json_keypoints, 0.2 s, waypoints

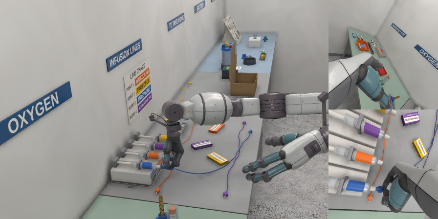R 976 -156 74, 25 69 -68, -41 -56 -72, 0, tips 18 48 132, 28 67 136, 9 56 79. L 635 268 382, 75 -49 -44, -46 -87 18, 119, tips 21 13 152, 30 -130 154, 6 -130 154. Base. Camera 734 1191 907, 16 -91 -38, -99 -14 -7
{"right": {"points": [946.5, -238.5, 155.7, 980.1, -150.0, 81.2, 972.0, -161.3, 66.8], "thumb": [17.8, 48.2, 132.3], "index": [27.6, 66.5, 135.9], "middle": [8.7, 55.6, 78.9]}, "left": {"points": [545.1, 327.0, 434.4, 602.9, 207.5, 394.5, 667.4, 328.0, 369.1], "thumb": [21.4, 13.5, 151.9], "index": [29.9, -129.6, 153.6], "middle": [5.8, -130.1, 154.5]}, "base": [0.0, 0.0, 0.000]}

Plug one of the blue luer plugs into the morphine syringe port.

{"right": {"points": [954.9, -249.5, 145.1, 990.4, -153.4, 81.9, 982.7, -163.0, 66.1], "thumb": [25.0, 52.5, 130.3], "index": [28.9, 59.9, 132.5], "middle": [8.7, 55.8, 79.5]}, "left": {"points": [548.1, 326.8, 433.1, 605.9, 207.3, 392.9, 670.2, 327.9, 367.4]}, "base": [0.0, 0.2, 0.000]}
